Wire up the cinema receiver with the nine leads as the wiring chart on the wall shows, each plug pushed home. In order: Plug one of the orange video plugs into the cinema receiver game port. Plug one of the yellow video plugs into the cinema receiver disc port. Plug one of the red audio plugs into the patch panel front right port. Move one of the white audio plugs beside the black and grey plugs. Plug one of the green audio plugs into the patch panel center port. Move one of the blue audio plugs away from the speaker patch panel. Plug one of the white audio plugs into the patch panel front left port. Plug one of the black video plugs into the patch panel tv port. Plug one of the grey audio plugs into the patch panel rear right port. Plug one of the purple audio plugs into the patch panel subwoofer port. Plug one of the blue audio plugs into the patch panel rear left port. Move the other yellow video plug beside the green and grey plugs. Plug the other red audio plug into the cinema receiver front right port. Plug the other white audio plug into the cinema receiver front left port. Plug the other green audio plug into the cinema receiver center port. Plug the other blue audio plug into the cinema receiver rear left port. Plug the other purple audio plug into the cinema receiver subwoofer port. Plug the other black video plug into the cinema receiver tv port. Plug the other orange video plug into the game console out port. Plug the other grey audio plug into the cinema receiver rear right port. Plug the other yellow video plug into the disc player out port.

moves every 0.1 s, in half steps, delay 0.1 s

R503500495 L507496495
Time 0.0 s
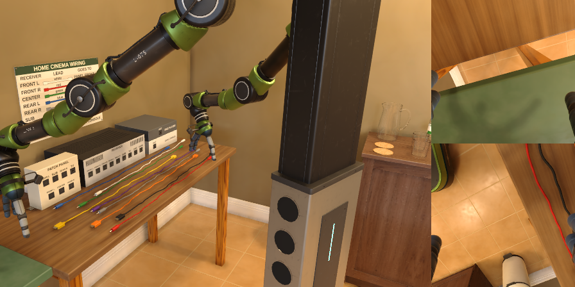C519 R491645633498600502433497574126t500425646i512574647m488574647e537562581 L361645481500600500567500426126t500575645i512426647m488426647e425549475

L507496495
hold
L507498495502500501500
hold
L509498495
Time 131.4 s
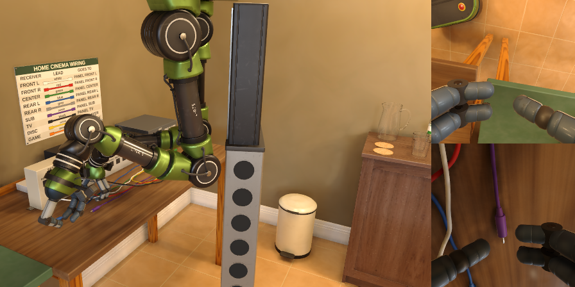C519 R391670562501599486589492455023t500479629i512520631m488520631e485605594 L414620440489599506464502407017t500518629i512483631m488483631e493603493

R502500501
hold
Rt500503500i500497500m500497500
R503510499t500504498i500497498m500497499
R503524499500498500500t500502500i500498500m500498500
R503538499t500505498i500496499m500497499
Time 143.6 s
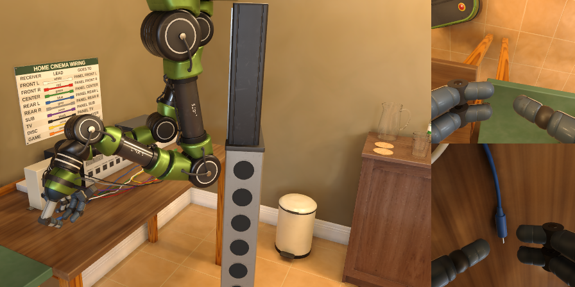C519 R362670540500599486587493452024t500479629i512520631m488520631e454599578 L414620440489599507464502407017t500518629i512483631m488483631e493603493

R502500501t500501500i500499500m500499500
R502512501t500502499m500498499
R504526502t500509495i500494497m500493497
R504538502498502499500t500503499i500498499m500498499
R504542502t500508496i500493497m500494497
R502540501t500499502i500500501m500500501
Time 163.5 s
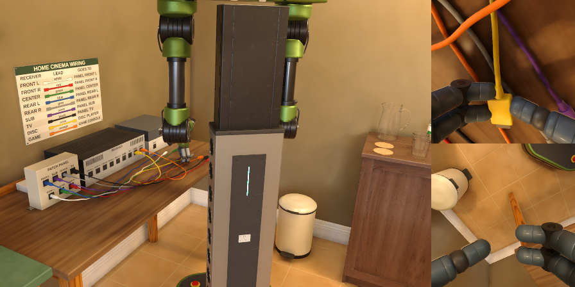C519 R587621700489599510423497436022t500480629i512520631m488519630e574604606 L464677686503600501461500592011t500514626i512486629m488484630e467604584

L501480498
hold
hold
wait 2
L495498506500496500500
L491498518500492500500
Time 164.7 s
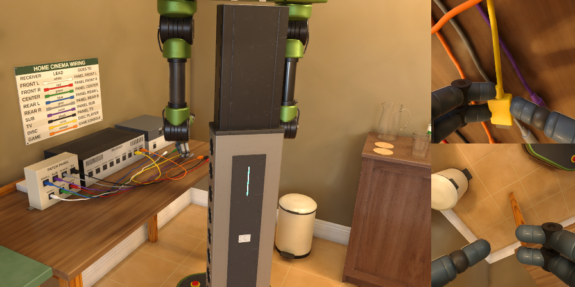C519 R587620700489599510423497436022t500480629i512520631m488519630e574604606 L461674693503600498452503587011t500514626i512486629m488484630e467605593

L494466598489448504500
L505466598499446502500
L514472598511444501500
L516490597519446498500
L517508596522452495500
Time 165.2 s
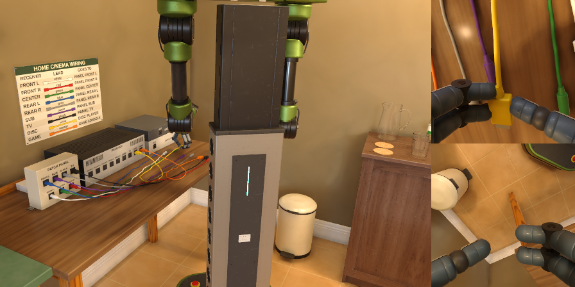C519 R587621700489599510423497436022t500480629i512520631m488519630e574604606 L460669712503600494425506566011t500514626i512486629m488484630e468603617

L514528585518462495500
L510540570513472497500
L507546548
L505544529504492500500
L502536514
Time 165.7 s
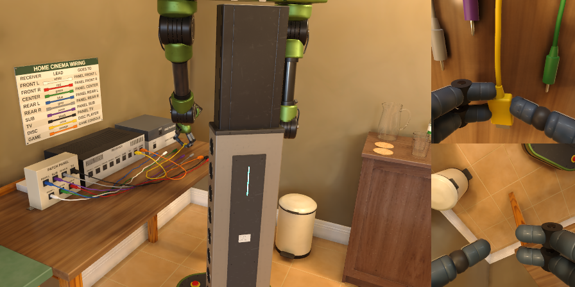C519 R587621700489599510423497436022t500480629i512520631m488519630e574604606 L463674728505600506411502545011t500514626i512486629m488484630e470598633

L500526504
L500514500
hold
hold
hold
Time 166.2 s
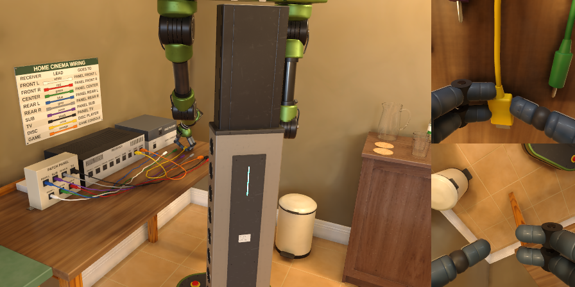C519 R587620700489599510423497436022t500480629i512520631m488519630e574604606 L463679730505600507410501544011t500514626i512486629m488484630e470596637

hold
Lt500486491i500512493m500514493
Lt500495497i500504497m500506497
Lt500506502i500494500m500497500
Lt500510503i500491501m500493501
Lt500510503i500490502m500493501
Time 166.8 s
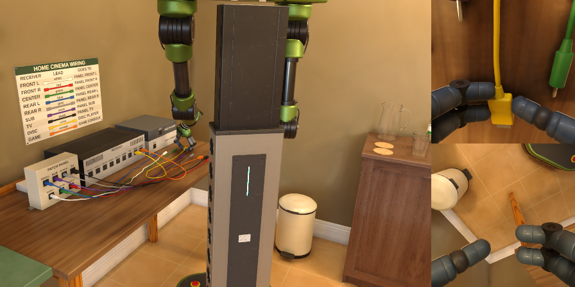C519 R587621700489599510423497436022t500480629i512520631m488519630e574604606 L463679730505600507410501544017t500517627i512484629m488482630e470596637

Lt500507502i500494501
Lt500502500i500498500m500498500
hold
L504488496t500499500
L513472491
L529456477501500498500
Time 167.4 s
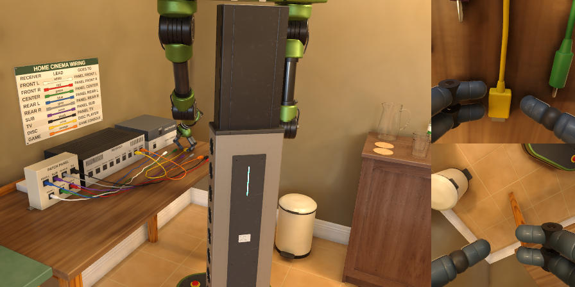C519 R587621700489599510423497436022t500480629i512520631m488519630e574604606 L463679730505600507410501544030t500524629i512477630m488477631e470596637

L548448457
L569456429500498496500
L589468401501498494500
L600482384501496494500
L602490379499496493500
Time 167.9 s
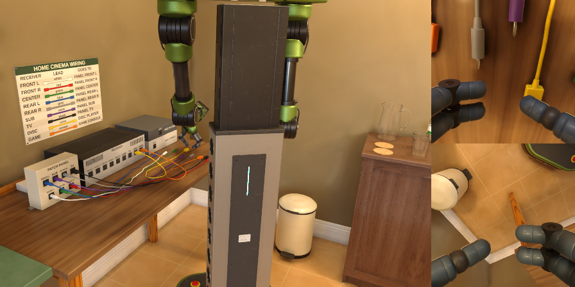C519 R587621700489599510423497436022t500480629i512520631m488519630e574604606 L473671721507599508410503544030t500524630i512477630m488477631e472600625

L595494384499498493500
L583498396499498493500
L567500415
L553500435
L537498453
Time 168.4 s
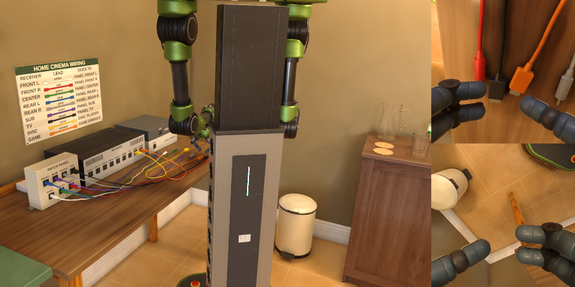C519 R587621700489599510423497436022t500480629i512520631m488519630e574604606 L491670700510599508409506542030t500524630i512477630m488477631e471604608

hold
hold
L503500495
hold
hold
L500514500501500498500t500495500i500505500m500505500
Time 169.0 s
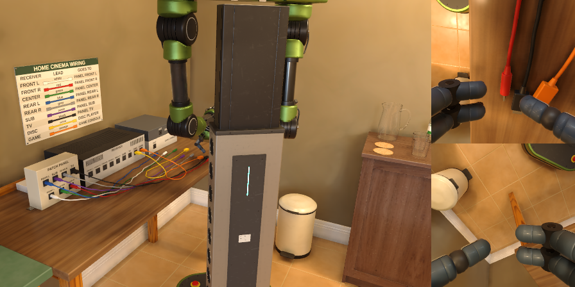C519 R587621700489599510423497436022t500480629i512520631m488519630e574604606 L496670694511599508409507542030t500524630i512477630m488477631e470605604

L500528500
L501540503t500495500i500505500m500505500
L501544503t500498499i500501500m500502500
L499542502t500492496i500505498m500506498
L498536499t500497499i500502500m500502500
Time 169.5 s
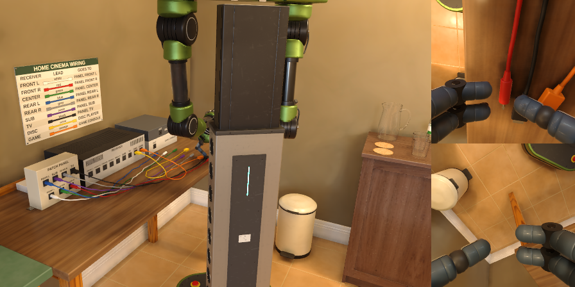C519 R587621700489599510423497436022t500480629i512520631m488519630e574604606 L496675695512599508409507542020t500519629i512482630m488482631e471604605

L499528497t500494497i500505498m500504498
L499520497t500504502i500499501m500499501
hold
hold
hold
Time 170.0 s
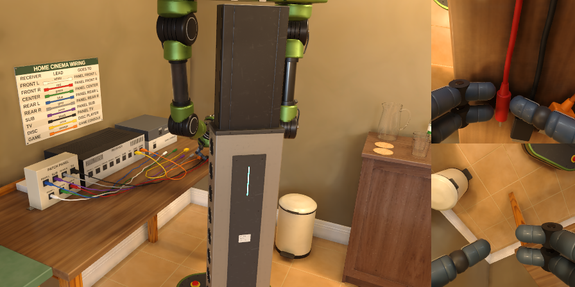C519 R587620700489599510423497436022t500480629i512520631m488519630e574604606 L496681695512599508409507542014t500515627i512484630m488484630e471604606

Lt500504502m500499500
Lt500504503
Lt500505503
L499504497t500500503i500504500m500504500
L499506497t500498502i500505500m500505500
L499508497t500497502m500505500
Lt500497501i500505500m500505500
